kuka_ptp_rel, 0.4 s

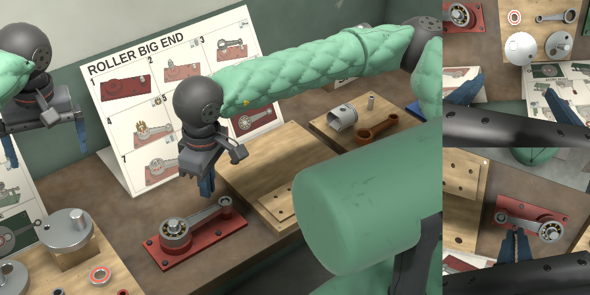R joints 99 18 -80 120 -79 95 -123, 563 167 957, 0 0 -100, -72 69 0, 6. L joints 145 66 -119 120 113 -101 50, 631 433 1081, 2 5 -100, -2 100 4, 110. Torso joints 480. Camera -211 351 1743, 73 -21 -65, -31 -95 -5

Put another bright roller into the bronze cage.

R: PTP_REL {A1 0.64, A2 -8.53, A3 -0.21, A4 -6.24, A5 -0.62, A6 0.04, A7 2.19}
R: GRIP(0.3)
L: PTP_REL {A1 0.06, A2 -0.15, A3 0.04, A4 0.12, A5 0.08, A6 -0.03, A7 0.23}
